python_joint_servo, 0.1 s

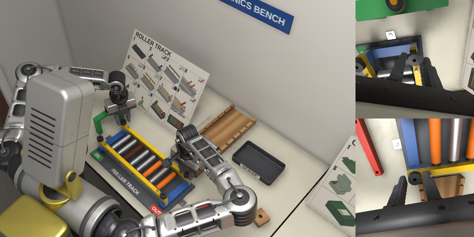R joints 101 44 -102 111 -84 83 72, 410 -164 96, 0 0 -100, 11 99 0, 32. L joints 106 39 -110 95 -79 79 -69, 473 180 97, 0 0 -100, 85 -52 0, 32. Torso joints 362. Base. Camera -204 -545 1208, 55 37 -75, 57 -82 0
right.servo_j([1.769, 0.772, -1.783, 1.935, -1.463, 1.456, 1.249])
right.gripper.move(0.032)
left.servo_j([1.845, 0.680, -1.918, 1.660, -1.371, 1.382, -1.198])
left.gripper.move(0.032)
torso.move(0.362)
base.move(0.000, 0.000, 0.000)

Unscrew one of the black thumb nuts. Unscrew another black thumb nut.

right.servo_j([1.786, 0.769, -1.806, 1.934, -1.454, 1.440, 1.718])
left.servo_j([1.819, 0.686, -1.884, 1.659, -1.390, 1.401, -1.657])
